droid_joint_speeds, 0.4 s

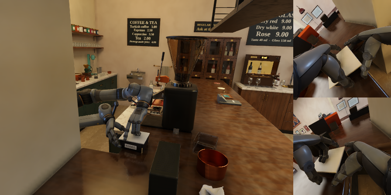R joints 83 -6 -65 60 6 -82 156, 662 263 32, 68 57 -47, 63 -77 -2, 96, tips 16 -12 122, 32 131 108, 6 108 126, -12 33 68. L joints 81 68 -54 69 111 -74 -32, 691 299 56, 6 -3 -100, -62 78 -6, 77, tips 21 11 122, 31 -121 115, 6 -43 110, -13 -46 111. Torso joints 710. Camera 1359 -62 477, -81 52 -29, 53 85 4

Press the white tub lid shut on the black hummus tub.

[-0.03, 0.04, 0.01, 0.09, -0.02, -0.04, 0.00, 0.00, 0.000, 0.000, 0.000, 0.000, 0.000, 0.000, 0.000, -0.004, 0.000, 0.000, 0.000, 0.000, 0.24, -0.09, 0.06, -0.22, -0.06, -0.25, 0.04, 0.17, 0.000, 0.000, 0.000, -0.001, 0.003, 0.003, 0.000, -0.001, 0.008, 0.001, -0.011, 0.010, 0.002]
